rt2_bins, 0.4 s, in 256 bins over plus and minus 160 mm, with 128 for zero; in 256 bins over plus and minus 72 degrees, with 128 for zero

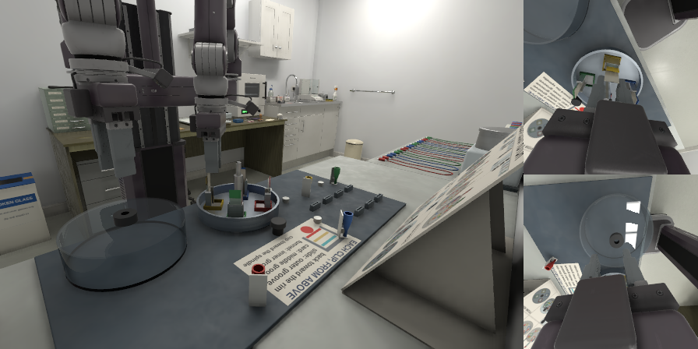R 384 -272 1001, 0 0 -100, -99 -11 0, 43. L 344 -60 947, 0 -1 -100, -70 71 -1, 24. Base. Camera 815 -388 1129, -65 68 -34, 71 70 3

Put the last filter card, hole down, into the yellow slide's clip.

0 128 128 128 128 128 128 138 127 128 125 128 128 128 194 128 128 128
